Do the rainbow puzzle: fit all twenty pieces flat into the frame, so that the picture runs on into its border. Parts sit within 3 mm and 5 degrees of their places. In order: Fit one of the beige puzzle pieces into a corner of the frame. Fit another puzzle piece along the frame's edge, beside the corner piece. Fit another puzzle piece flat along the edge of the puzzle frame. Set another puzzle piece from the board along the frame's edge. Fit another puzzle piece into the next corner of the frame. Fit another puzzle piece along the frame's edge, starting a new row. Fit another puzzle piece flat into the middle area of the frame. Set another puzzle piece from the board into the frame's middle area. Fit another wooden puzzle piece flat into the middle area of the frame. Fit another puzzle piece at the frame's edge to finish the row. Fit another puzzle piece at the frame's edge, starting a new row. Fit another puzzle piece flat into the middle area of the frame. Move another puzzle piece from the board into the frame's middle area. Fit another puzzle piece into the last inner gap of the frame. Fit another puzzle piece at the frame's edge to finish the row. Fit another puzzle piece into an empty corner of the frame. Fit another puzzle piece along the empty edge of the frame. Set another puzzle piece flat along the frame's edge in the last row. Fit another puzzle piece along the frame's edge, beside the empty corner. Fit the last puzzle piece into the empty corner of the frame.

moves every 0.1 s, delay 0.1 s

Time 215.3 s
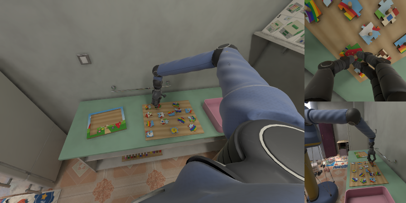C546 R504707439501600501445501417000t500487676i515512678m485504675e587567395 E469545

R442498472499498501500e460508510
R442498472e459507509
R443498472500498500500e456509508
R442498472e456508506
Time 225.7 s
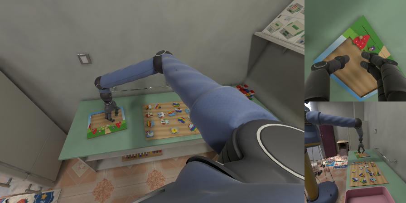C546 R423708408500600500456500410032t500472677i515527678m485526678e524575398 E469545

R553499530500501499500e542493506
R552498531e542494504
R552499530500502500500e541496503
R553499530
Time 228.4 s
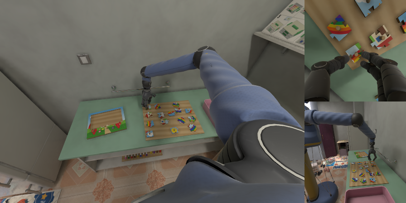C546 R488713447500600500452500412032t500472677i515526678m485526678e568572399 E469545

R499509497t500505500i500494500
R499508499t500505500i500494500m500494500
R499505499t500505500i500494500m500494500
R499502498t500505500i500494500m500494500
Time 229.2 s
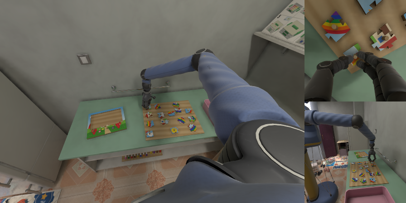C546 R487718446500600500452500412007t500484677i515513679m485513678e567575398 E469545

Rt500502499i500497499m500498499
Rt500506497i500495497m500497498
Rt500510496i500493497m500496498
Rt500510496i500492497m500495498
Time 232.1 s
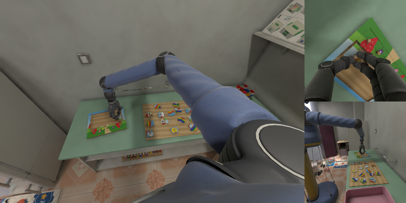C546 R422711409500600500455500411000t500487676i515512678m485504676e519578396 E469545

R500499498501500500500
hold
hold
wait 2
R501499500
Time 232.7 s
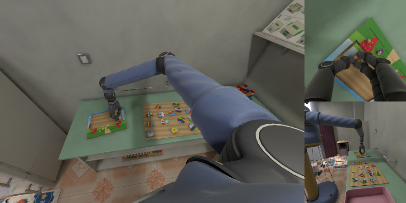C546 R422711409500600501455501411000t500487676i515512678m485504676e519578396 E469545

hold
hold
hold
R501502497500499500500
R503506495
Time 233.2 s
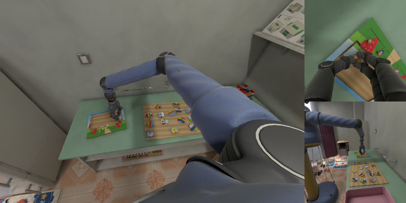C546 R422712409500600501455501411000t500487676i515512678m485504676e519578396 E469545

R503508495500499500500
R502507497e495503499
R501505498e495501499
R500503499e496506498
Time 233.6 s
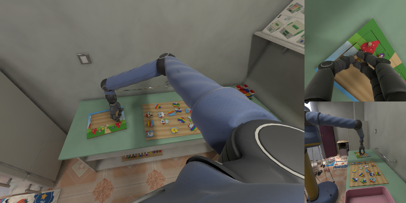C546 R423715408500600501456500410000t500487676i515512678m485504676e519579396 E469545

R500503498e497507498
R500503498
R500503499
R500502499
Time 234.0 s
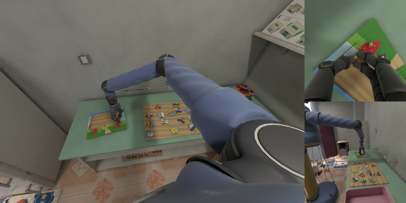C546 R423718408500600501456501410000t500487676i515512678m485504676e519581396 E469545

R499501499
hold
hold
Rt500506498i500492497
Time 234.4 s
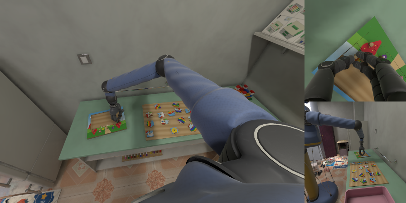C546 R423719408500600500456500410000t500487676i515511678m485504676e518582396 E469545

Rt500502499i500497499
Rt500499500i500501500m500501500
Rt500498500i500502500m500503500
Rt500497500i500504500m500504500
Rt500496499i500505500m500505500
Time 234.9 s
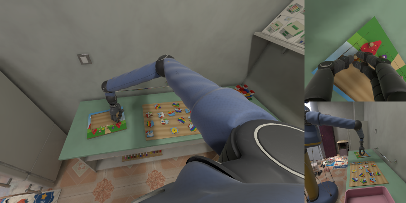C546 R423719408500600501456500410001t500485676i515512678m485505675e518582396 E469545

Rt500486500i500515500m500517502
Rt500483500i500517500m500518502
R501499499t500488501i500518501m500516502
Rt500493501i500513501
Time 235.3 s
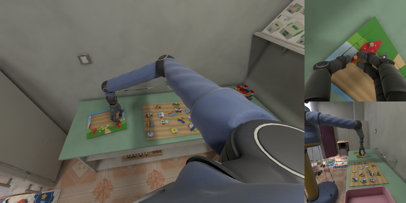C546 R423719408500600501456500410029t500471676i515524677m485520677e518582396 E469545

Rt500499501i500509501
Ri500503500
R500498500t500504499i500496500m500498500
R500491500t500508498i500492499m500495499
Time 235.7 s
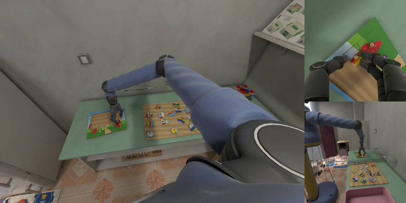C546 R423719408500600501456500410038t500469677i515532677m485526678e518581396 E469545

R502482499t500510497i500491499m500493498
R513475499i500493499
R527473499t500498501i500502501m500504501
R545482500t500494502i500502501m500507502
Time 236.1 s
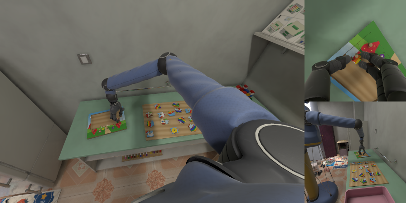C546 R428711408500600501456501410021t500478674i515524677m485520676e527576398 E469545

R559493500e553492506
R565498501t500497501e557493504
R564498500m500501500e557494501
R565500499
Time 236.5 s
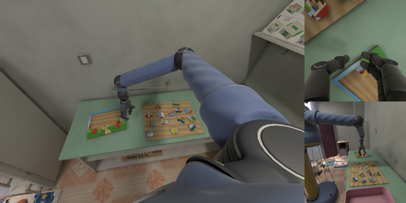C546 R453708409499600501456501410032t500472676i515526678m485526678e553572400 E469545

R564499500
R565499500
R565499500e557494489
R565499500500500499500e555493487
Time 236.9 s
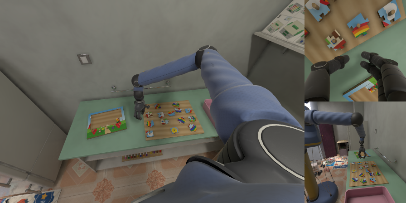C546 R482708409499600501456501410032t500472676i515526678m485526678e580569397 E469545

R564499501e555494484
R564499501e555495481
R565498500e555494478
R565499500e552495476
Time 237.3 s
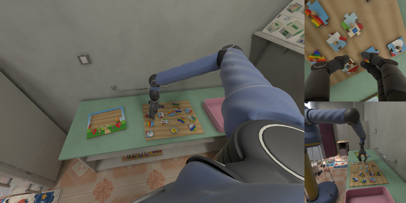C546 R507708410500600501456501410032t500472676i515526678m485526678e598567391 E469545

R564498500
R564499500
R565499500
R565498500
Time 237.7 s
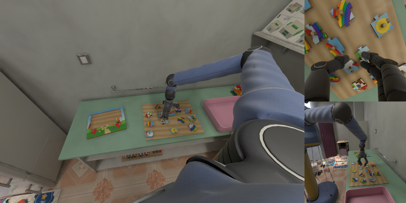C546 R535708411500600501456501410032t500472676i515526678m485526678e622565379 E469545

R565498500e542494467
R565499500e537494468
R562499500e534496468
R557499500
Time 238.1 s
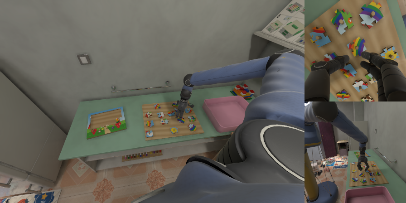C546 R564708412500600501456500410032t500472676i515526678m485526678e641562364 E469545

R549500500
R537504499
R526508499500499499500
R514508500
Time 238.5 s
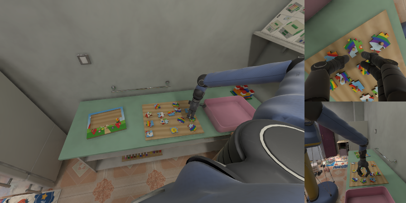C546 R587710413500600501457500410032t500472676i515526678m485526678e653561352 E469545

R504506499
hold
hold
hold
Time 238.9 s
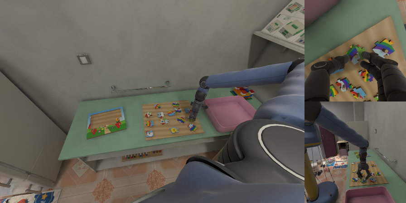C546 R589712412500600500457500410032t500472676i515526678m485526678e653561352 E469545

hold
R499499499
hold
R499498499
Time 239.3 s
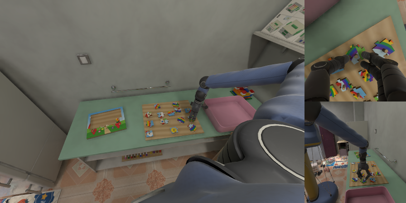C546 R589713413500600501457501410032t500472676i515526678m485526678e653561352 E469545

hold
hold
hold
R497503499t500505500i500496500m500495500
R494507499
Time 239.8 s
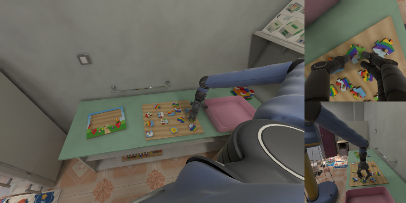C546 R589713413500600501457501410032t500472676i515526678m485526678e653561352 E469545

R495508500
R498507500t500505500i500496500m500495500
R499505499t500504500i500496500m500495500
R499502498t500504500m500495500
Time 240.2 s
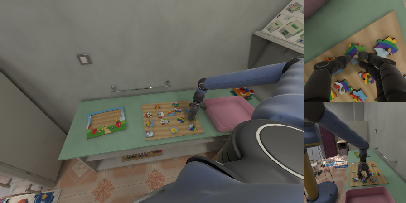C546 R588717413500600500457501410019t500479676i515521678m485520678e650563355 E469545

Rt500504500i500496500m500495500
Rt500504500i500496500m500495500
Rt500504500i500496500m500495500
Rt500504500i500496500m500495500
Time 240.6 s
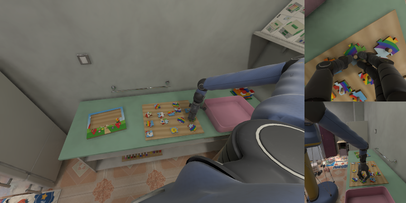C546 R587717413500600501457501410010t500483676i515517678m485515678e650563355 E469545

Rt500504500i500496500m500495500
Rt500504500i500496500m500495500
Rt500499500i500501500m500498500
Rt500503499i500498499m500498499
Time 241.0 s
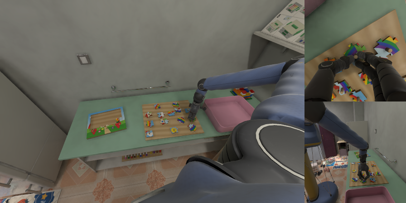C546 R588717413500600501457501410003t500486677i515514678m485509678e650563355 E469545

Rt500506497i500495498m500497498
Rt500509496i500493497m500495497
hold
Rt500507497i500492497m500496498
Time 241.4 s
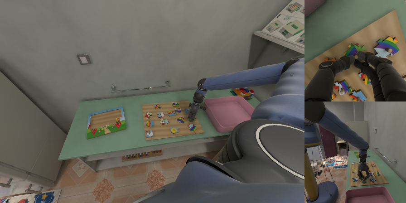C546 R587717413500600501457501410000t500489675i515514678m485505676e650563355 E469545

R500497499
R499490499
R496482499m500499500
R484477498i500491497
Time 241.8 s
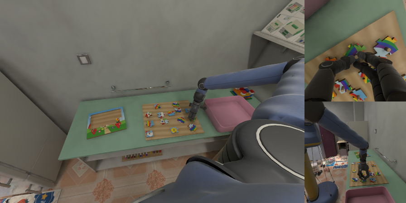C546 R587714413500600501457501410000t500489675i515514678m485504675e651562354 E469545

R469477497
R451484497e479497524
R440494497
R435497498500501500500
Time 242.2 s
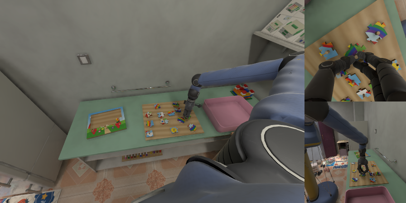C546 R571707412500600501457501410000t500489675i515514678m485504675e647561359 E469545

R436499496
R436498496
R435498496e454505534
R435498496e451504533
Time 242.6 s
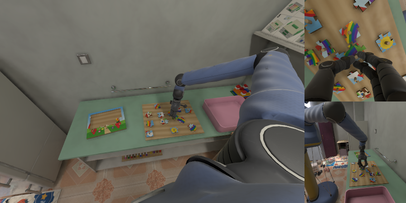C546 R539708411500600501456501410000t500489675i515514678m485504675e625564377 E469545

R435498496
R436498496
R436498496
R436498497e445507523
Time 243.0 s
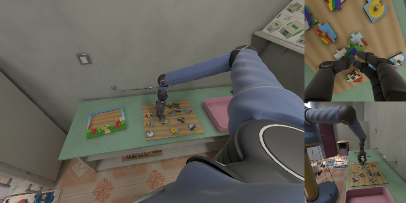C546 R515708409500600501456501410000t500489675i515514678m485504675e608566387 E469545

R436498497e443505521
R436497496e442506518
R436498496500501501500e445509514
R436498497e442507512
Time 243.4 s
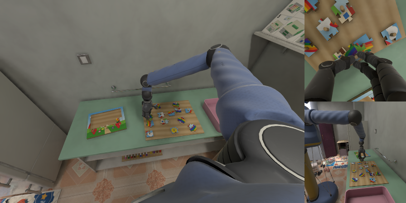C546 R483708408500600500456500410000t500489675i515514678m485504675e577569398 E469545

R436498496e442508509
R436498496e441510506
R436498496e441509503
R436498496e438507501
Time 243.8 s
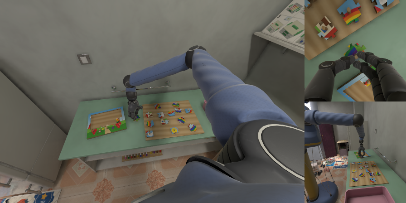C546 R455708407500600500455500410000t500489675i515514678m485504675e550572400 E469545

R437498496
R436498496
R437498496
R443499496
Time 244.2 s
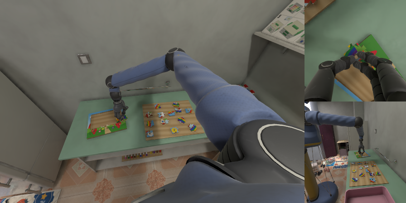C546 R427708405500600500455500410000t500489675i515514678m485504675e524575398 E469545

R452500497501501500500
R463503498e460506489
R473506498e469505491
R486507498t500505498i500490496e483507494
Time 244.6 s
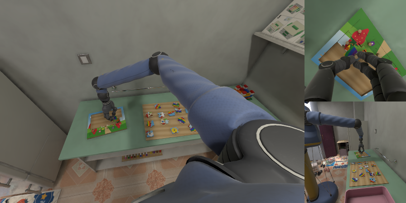C546 R410710405501600500455501411000t500489675i515514678m485504675e507577394 E469545

R496507498
hold
hold
hold
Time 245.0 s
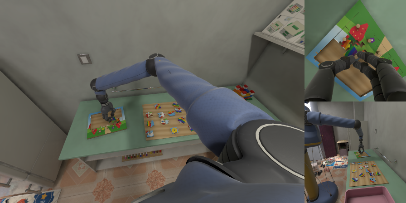C546 R409712405500600501455501411000t500489675i515514677m485504675e506579393 E469545

R499499499
hold
hold
hold
hold
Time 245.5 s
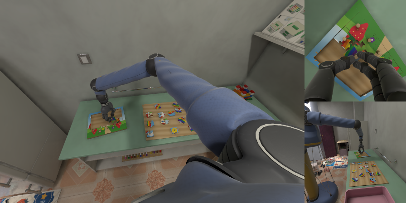C546 R409712405500600501455501411000t500489675i515514677m485504675e505579393 E469545

hold
R501498498
hold
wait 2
R501503498500499500500
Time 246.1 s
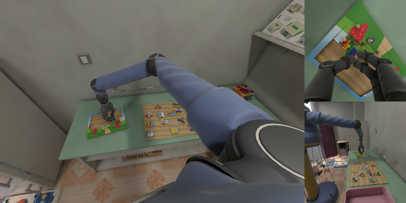C546 R409712405500600501455501411000t500488675i515514677m485504675e506579393 E469545

R502508497500498500500
R503509497
R502507498500499500500
R501505498
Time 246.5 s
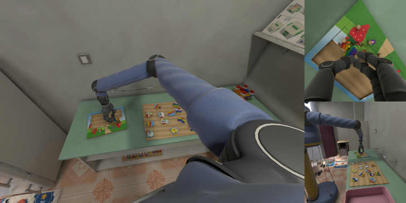C546 R410716404500600501456500410000t500488675i515514677m485504675e506581393 E469545

R500504498
R500503498
R500503498
R500503499
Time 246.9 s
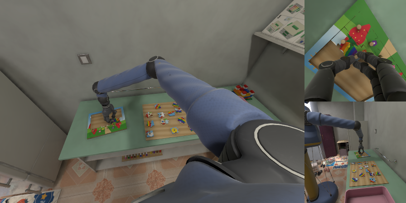C546 R410718404500600500457500410000t500488675i515514677m485504675e506582392 E469545

R500502499
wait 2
Rt500503499i500495498
R500500499t500501500i500499500
Rt500498500i500502500m500502500
Rt500497500i500503500m500503500
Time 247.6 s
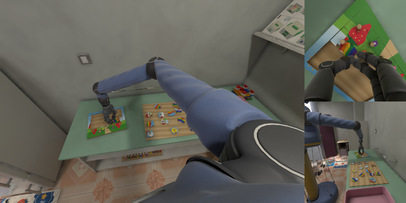C546 R410719404500600500457500410000t500487676i515515677m485504675e506583392 E469545

Rt500496500i500504500m500505500
Rt500491500i500509500m500513501
Rt500483501i500516501m500518502
Rt500482501i500518501m500517502
Rt500484501i500516501m500511502
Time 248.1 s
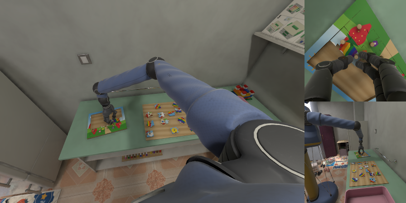C546 R410719404500600500457500410021t500477675i515523677m485518677e506583392 E469545

Rt500489501i500512501m500506501
Rt500497501i500503501
R500500499t500503500i500499501
R500495500i500498501
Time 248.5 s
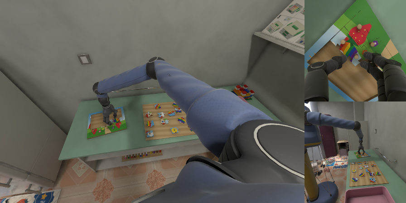C546 R410719404500600500457500410042t500465677i515532677m485526678e506583392 E469545

R501487500t500505500i500497501
R507478500501497500500t500504500i500496500
R519472502501491500500t500500501i500499500
R532476506500484500500t500503499i500497499m500497499
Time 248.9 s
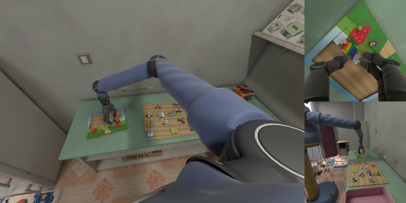C546 R413713405500600501460501408034t500471676i515529678m485526678e512577395 E469545

R545487508500477499500t500501500i500497500m500501500e537480511
R551495509500473499500t500503499i500498500m500498500e540482510
R553498509499471499500t500505499i500497500m500497500e543484508
R553499510499469500500t500499500i500501500m500501500e541485507
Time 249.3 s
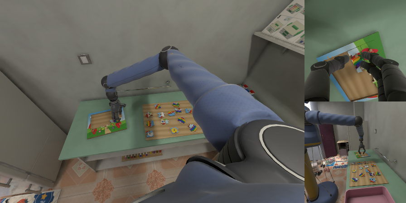C546 R429708408500600502490502401032t500472676i515527678m485526678e525570399 E469545

R552499510500468500500t500499500i500500501
R552498509500469499500t500498501
R553498509500469499500
R553499509500469500500i500499500
